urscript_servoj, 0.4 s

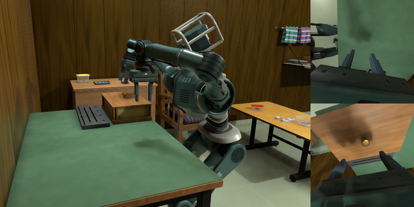R joints 150 61 -116 122 -67 90 55, 374 -248 199, 31 0 -95, -4 100 -1, 99. L joints 134 44 -104 108 -56 98 -29, 379 181 195, 0 0 -100, 100 0 0, 46. Torso joints 220. Base. Camera 684 1186 458, -32 -91 -26, -94 33 2
servoj([2.6123, 1.0569, -2.0164, 2.1298, -1.1746, 1.5673, 0.9521]) # right
rq_move(26) # right
servoj([2.3314, 0.7763, -1.8165, 1.8766, -0.9754, 1.7029, -0.5006]) # left
rq_move(149) # left
set_torso([0.220])
set_base([0.000, 0.000, 0.0000])

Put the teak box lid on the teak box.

servoj([2.6359, 1.0378, -1.9705, 1.9695, -1.1316, 1.6741, 0.8379]) # right
rq_move(0) # right
set_base([0.000, 0.000, 0.0001])
